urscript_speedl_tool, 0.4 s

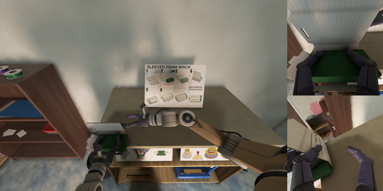R -100 459 368, -91 34 23, 34 34 88, 68, tips 0 -43 146, 0 41 146. L -175 509 298, -1 24 97, 100 0 1, 66, tips 0 41 146, 0 -41 147. Base. Camera 549, 0 62 79, 100 0 0

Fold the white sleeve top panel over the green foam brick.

speedl(in_tool([0.030, 0.125, 0.044, -0.01, 0.01, -0.21]), a=5) # right
rq_move(120) # right
set_thumb([0.000, 0.003, 0.000]) # right
set_index([0.000, 0.000, 0.000]) # right
speedl(in_tool([0.000, 0.000, 0.000, 0.00, 0.00, 0.00]), a=5) # left
rq_move(114) # left
set_thumb([0.000, 0.003, -0.001]) # left
set_index([0.000, 0.000, 0.000]) # left
set_base([0.000, 0.000, 0.000])
